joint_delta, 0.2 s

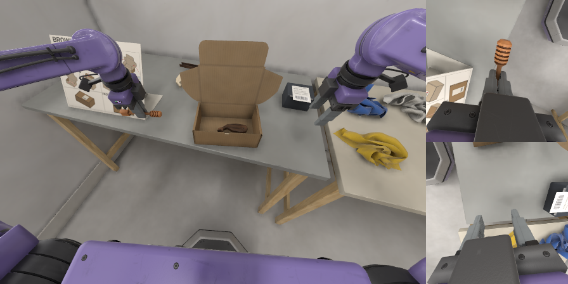R joints 148 58 51 105 -32 -107 -17, 487 -288 188, 17 0 -98, 98 0 17, 52. L joints 155 50 36 108 -35 -90 -25, 494 276 149, 18 0 -98, -98 0 -18, 7. Torso joints 590. Base. Head 4 53. Camera 123 7 498, 60 4 -80, 7 -100 0

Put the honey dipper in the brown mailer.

R500500500501500500500500 L448384548455522552530493 B500500500
